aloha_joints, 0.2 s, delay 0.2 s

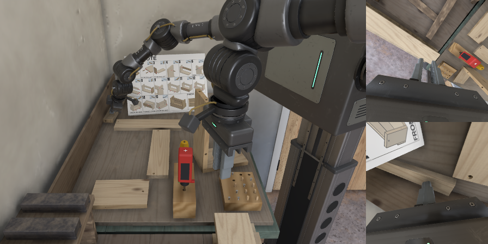R joints 74 58 -121 59 -40 -22 110, 502 -739 55, 18 -55 -81, 25 83 -51, 0. L joints 123 25 -113 114 -70 24 -9, 475 183 368, 0 0 -100, -10 -100 0, 20. Torso joints 836. Base. Camera 747 552 741, -38 -77 -51, -90 44 1
[2.147, 0.440, -1.976, 1.981, -1.229, 0.420, -0.159, 0.18, 1.292, 1.015, -2.110, 1.032, -0.706, -0.380, 1.912, 0.00, 0.836, 0.000, 0.000, 0.000]

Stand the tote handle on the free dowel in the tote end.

[2.145, 0.430, -1.977, 1.965, -1.231, 0.426, -0.165, 0.18, 1.298, 0.892, -2.095, 1.048, -0.804, -0.413, 2.033, 0.00, 0.836, 0.000, 0.000, 0.001]
